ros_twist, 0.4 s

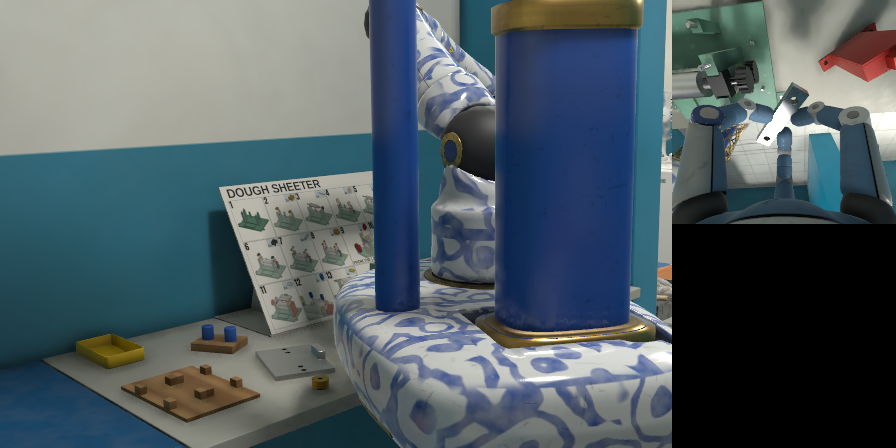R 524 -191 172, 1 0 -100, -7 -100 0, 20, tips 0 -21 132, 13 9 132, -14 9 132. Base. Camera -886 366 407, 97 -17 -15, -18 -98 -3

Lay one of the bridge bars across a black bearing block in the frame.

twist: {linear: {x: -0.038, y: 0.169, z: -0.041}, angular: {x: 0.01, y: 0.01, z: 1.24}}
gripper: {position: 0.004}
thumb: {thumb_x: 0.000, thumb_y: 0.000, thumb_z: 0.000}
index: {index_x: 0.000, index_y: 0.000, index_z: 0.000}
middle: {middle_x: 0.000, middle_y: 0.000, middle_z: 0.000}
cmd_vel: {linear: {x: 0.000, y: 0.000}, angular: {z: 0.000}}
